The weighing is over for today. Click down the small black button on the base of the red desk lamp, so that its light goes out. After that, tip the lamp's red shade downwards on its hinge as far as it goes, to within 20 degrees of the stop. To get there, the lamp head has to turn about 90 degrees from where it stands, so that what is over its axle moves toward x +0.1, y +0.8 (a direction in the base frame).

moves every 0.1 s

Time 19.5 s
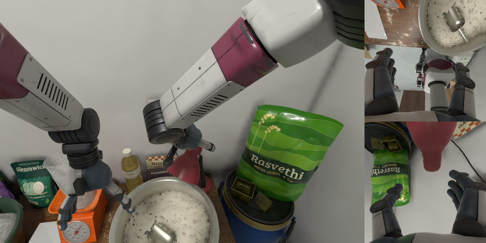C533 R511587353535571561416496554098t500441645i523557647m500557647r477558647e542492290 L448604305504597476599500514126t500576645i523426647m500426647r477426647e448485270

hold
hold
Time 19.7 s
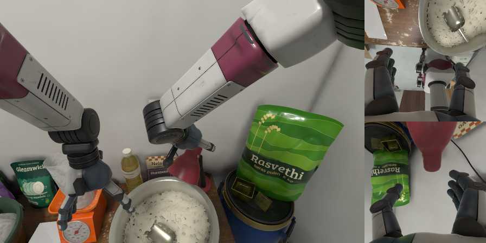C533 R511587353535571561416496554098t500441645i523557647m500557647r477558647e542492290 L448604305504597476599500514126t500576645i523426647m500426647r477426647e448485270

hold
hold
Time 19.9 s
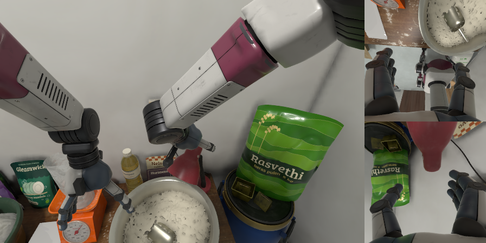C533 R511587353535571561416496554098t500441645i523557647m500557647r477558647e542492290 L448604305504597476599500514126t500576645i523426647m500426647r477426647e448485270

hold
hold
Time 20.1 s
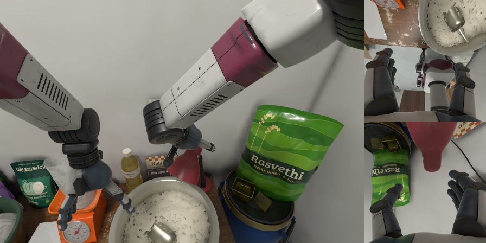C533 R511587353535571561416496554098t500441645i523557647m500557647r477558647e542492290 L448604305504597476599500514126t500576645i523426647m500426647r477426647e448485270

done
